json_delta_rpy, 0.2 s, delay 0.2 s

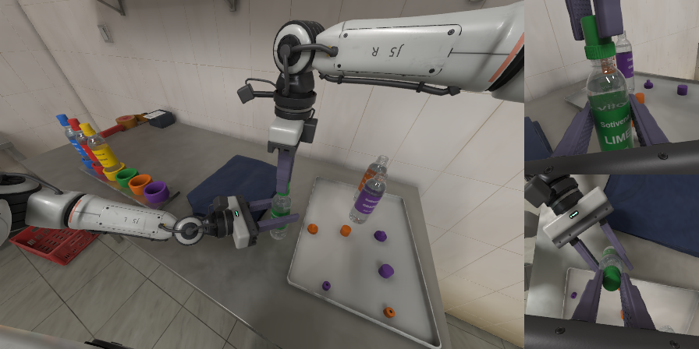R 461 42 221, 0 1 -100, 99 -12 0, 26. L 474 22 110, 56 -81 -17, -82 -57 0, 50. Base. Head 14 40. Camera 152 20 503, 74 18 -64, 24 -97 0

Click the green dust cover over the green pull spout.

{"right": {"grip": 0.35}, "left": {"grip": 0.36}}
